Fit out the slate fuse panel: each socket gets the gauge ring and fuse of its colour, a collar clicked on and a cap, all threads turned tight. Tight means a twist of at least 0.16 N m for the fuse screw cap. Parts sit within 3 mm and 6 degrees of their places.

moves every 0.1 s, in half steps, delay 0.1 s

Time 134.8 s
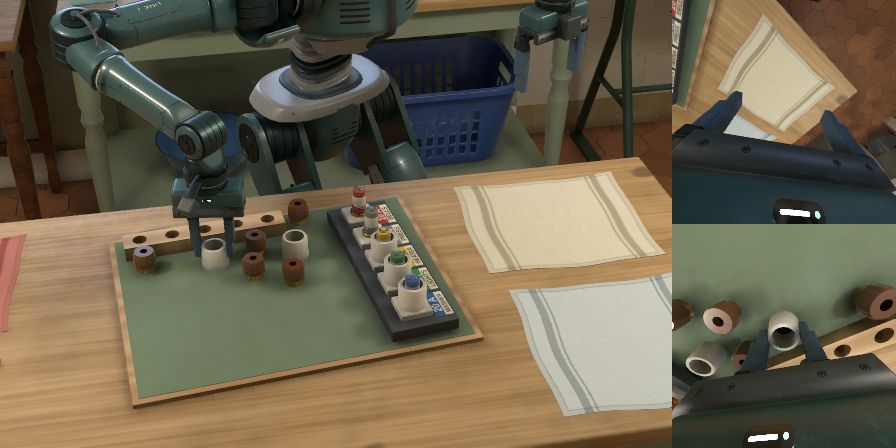C535 R447752597500600500400500502041e393679646 L586699642500600500581500559110e616656710

R508454503
R530440510
R555442519
R578454527
R593468533
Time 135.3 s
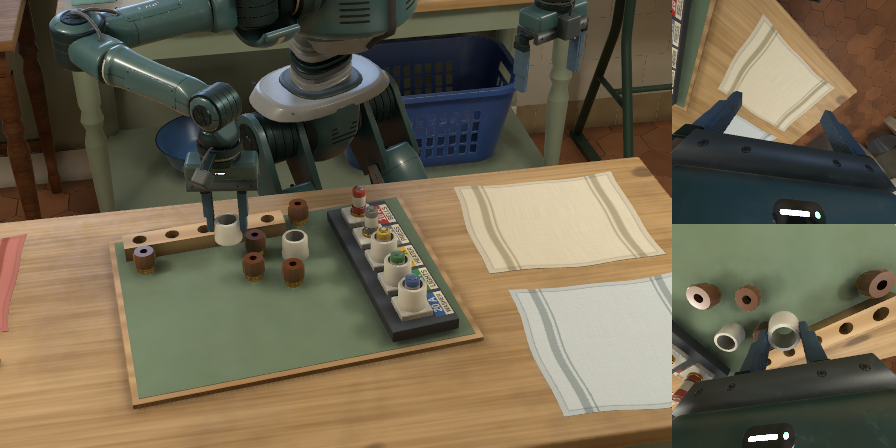C535 R455739600500600499400500502041e394679645 L586699642500600500581500559110e616656710

R599474536
R601476536
R599476536e562486430 Le500500500
R599476536500500500500e570482431
R599474536e582478433
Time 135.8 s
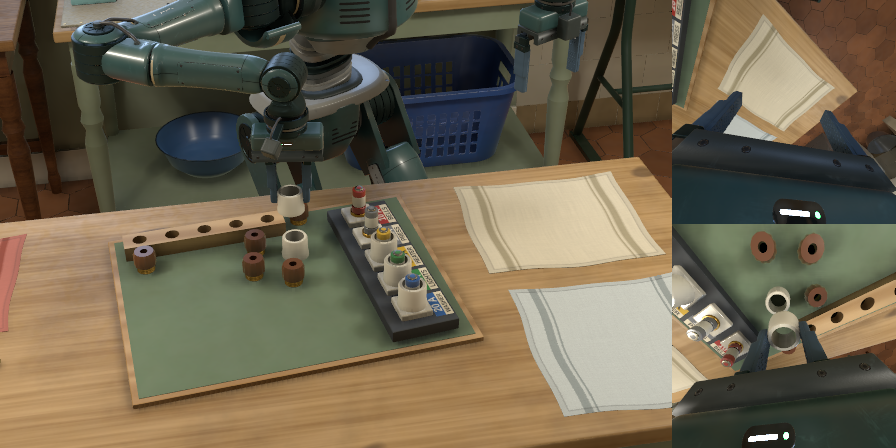C535 R481733609499600499400499502041e407677629 L586699642500600500581500559110e616656710

R595478537e585480439
R584478530e579478452
R568486526
R551496518
R536502514
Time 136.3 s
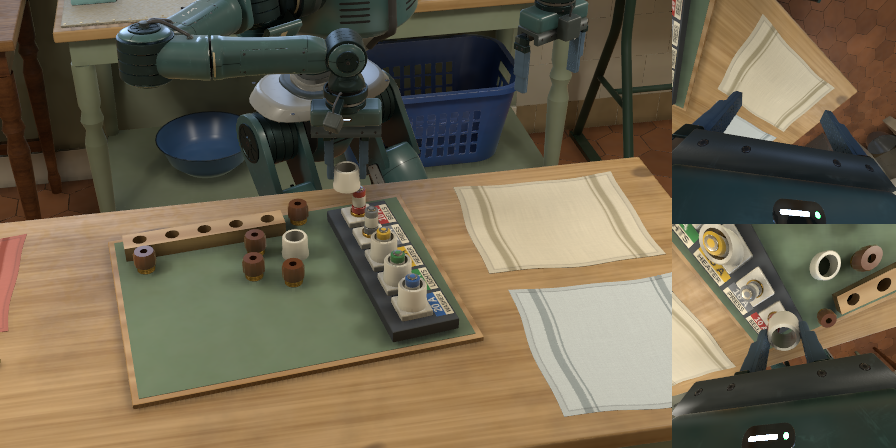C535 R502727617499600498400499502041e427672614 L586699642500600500581500559110e616656710

R519504508
hold
hold
hold
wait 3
R500516500
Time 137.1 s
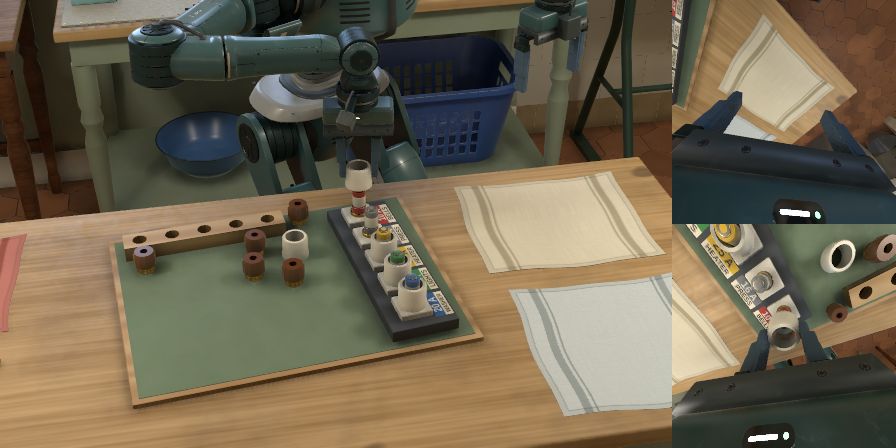C535 R506728618499600499400499502041e432671612 L586699642500600500581500559110e616656710

R500532500
R500542500
R500544500
R500540502
R500532500
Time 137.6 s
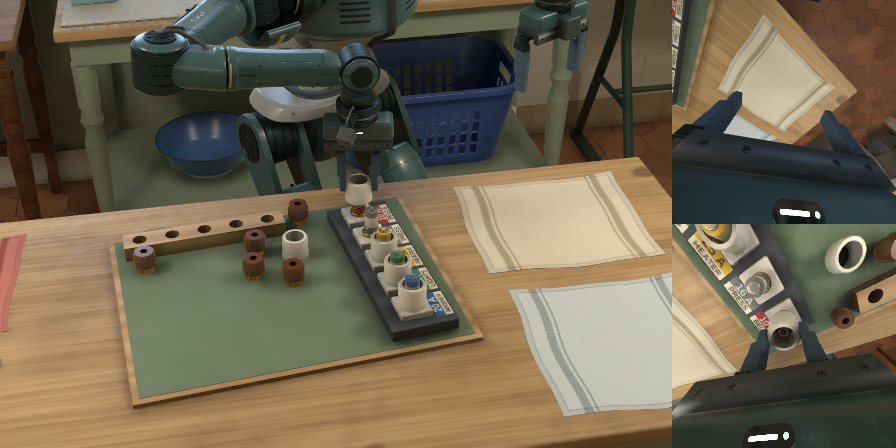C535 R506736618499600499400499502041e432674612 L586699642500600500581500559110e616656710

R500522500
R500514500
hold
R500502500
hold
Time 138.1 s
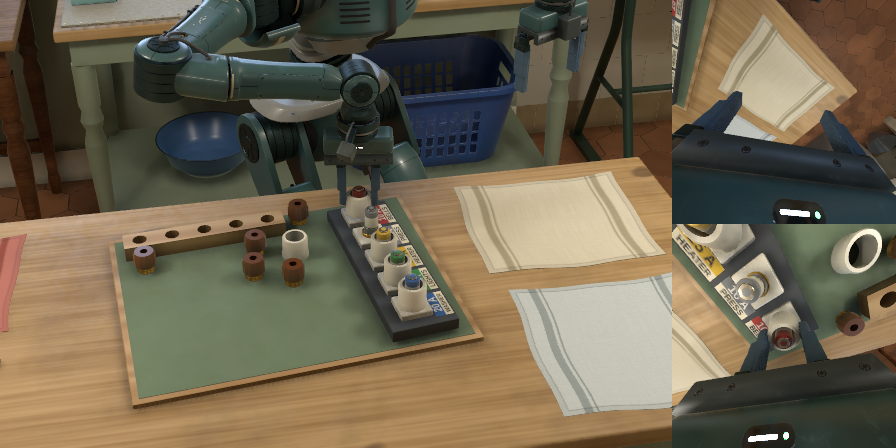C535 R506742618499600499400499502041e433677611 L586699642500600500581500559110e616656710

hold
R500504500
R500508500
R500512500
R500518500
R500522500
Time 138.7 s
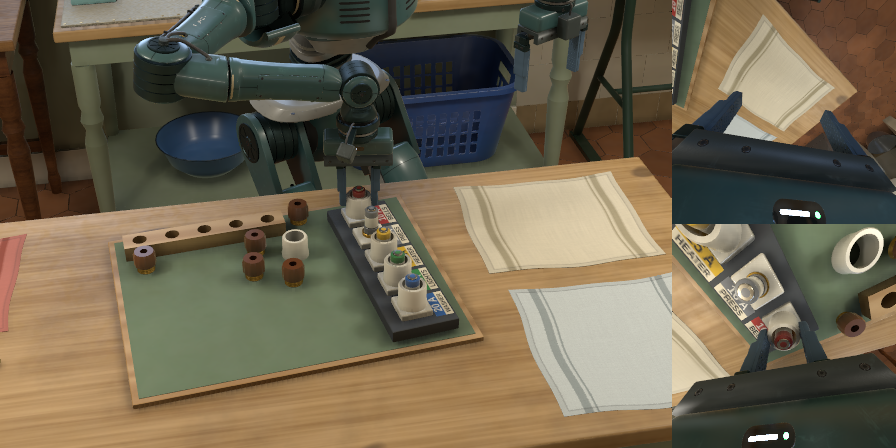C535 R506742618499600498400499502041e433677611 L586699642500600500581500559110e616655710

R500526500
hold
hold
R500516500
R500506500
R500500500
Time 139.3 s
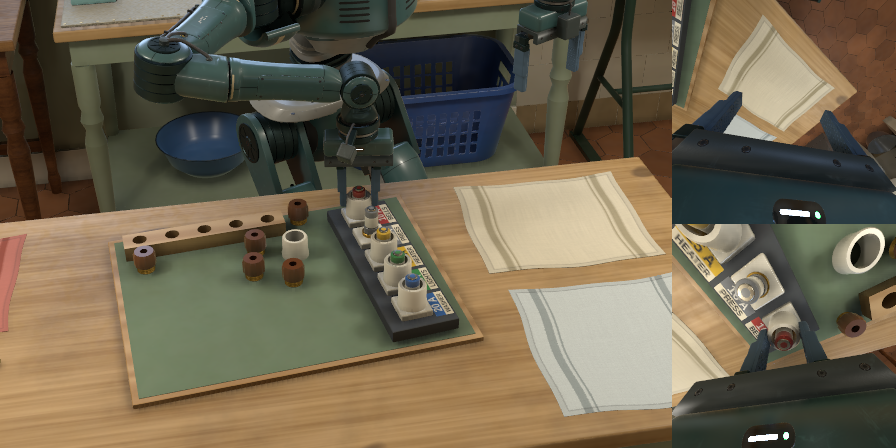C535 R506742618499600498400499501041e433677611 L586699642500600500581500559110e616656710

R500496500
hold
hold
hold
R500500500
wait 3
R500500500500500500510
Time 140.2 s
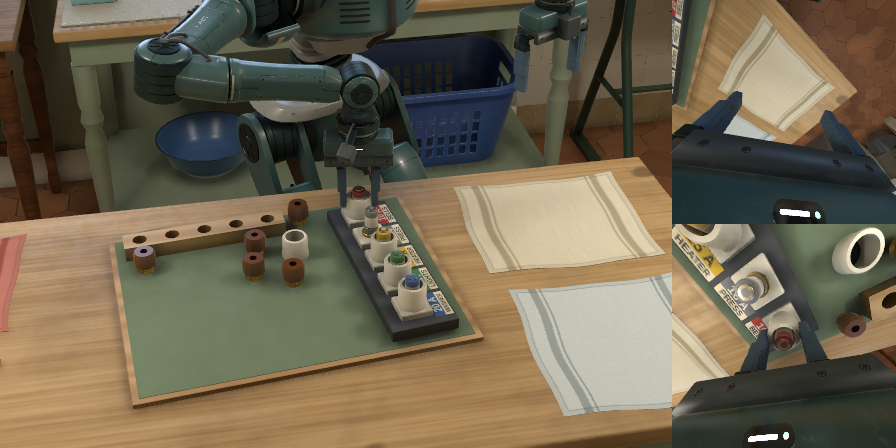C535 R506742618499600498400499501041e433677611 L586699642500600500581500559110e616656710

hold
hold
hold
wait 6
R500478500
R498456498
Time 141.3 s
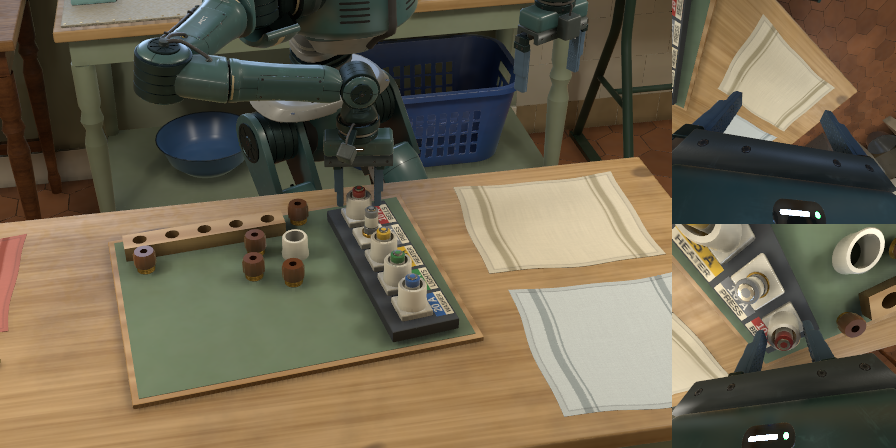C535 R506742618499600498400499501051e433677611 L586699642500600500581500559110e616656710

R485444490
R467452480
R450478468
R437506460502502502500
R426522455
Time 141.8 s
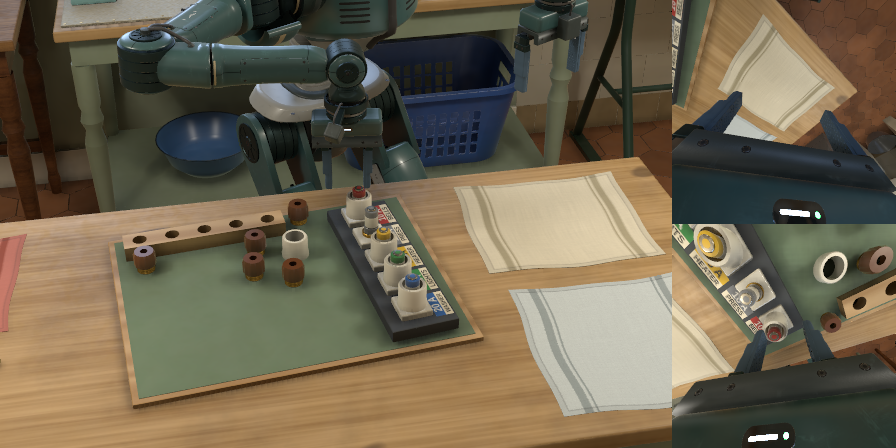C535 R500732614500600498400500501051e425674615 L586699642500600500581500559110e616656710

R424528453
R430532458
R441534463
R461534477
R482530488
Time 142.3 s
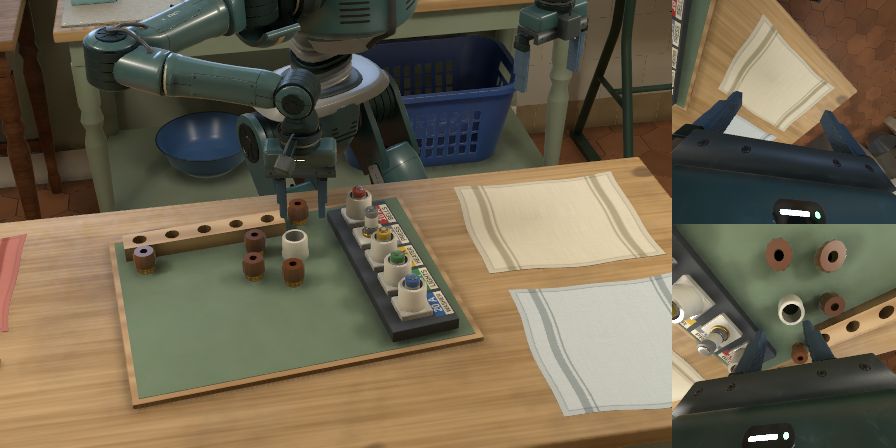C535 R482739603499600500400499502051e411678625 L586699642500600500581500559110e616656710

R494520497
hold
hold
hold
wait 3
R502518502
